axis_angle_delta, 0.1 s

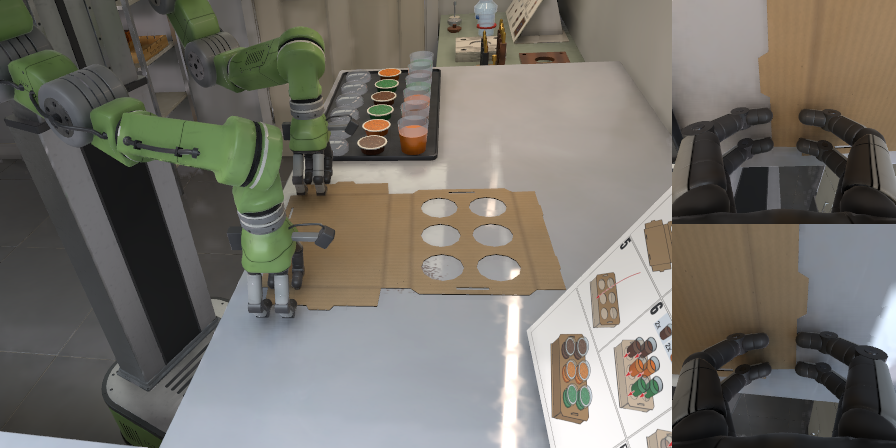R 531 -191 0, -4 8 -100, 42 -90 -9, 26, tips 18 -22 131, 18 20 130, -18 20 131, -18 -22 131. L 403 90 0, 3 -8 -100, 41 -91 8, 25, tips 18 22 130, 18 -19 131, -18 -19 131, -18 22 131. Base. Camera 965 -642 545, -48 67 -56, 85 53 -9

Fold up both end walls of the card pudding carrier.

right position: 0.0 -0.2 0.2; gripper: 2.7; thumb: 0.0 0.0 0.0; index: 0.0 0.2 0.0; middle: 0.0 0.2 0.0; ring: 0.0 0.1 0.0
left position: -0.1 0.3 0.2; rotation: 1.00 -0.02 -0.01 0.5; gripper: 2.5; thumb: 0.0 0.1 0.1; index: 0.0 -0.1 0.0; middle: 0.0 -0.1 0.0; ring: 0.0 -0.1 0.0
base: 0.0 0.0 0.0
